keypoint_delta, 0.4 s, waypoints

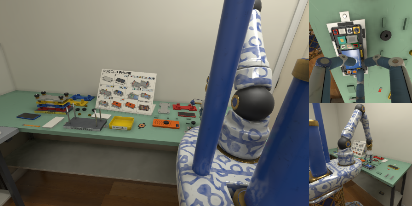R 319 442 770, 0 100 1, 65 0 76, 23, tips 0 -20 133, 16 9 132, -17 9 132. Base. Camera 504, 2 40 92, 100 -5 0

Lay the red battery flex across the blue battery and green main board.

R659501540484499511517499486t500498500i503502500m498501500 B500500500
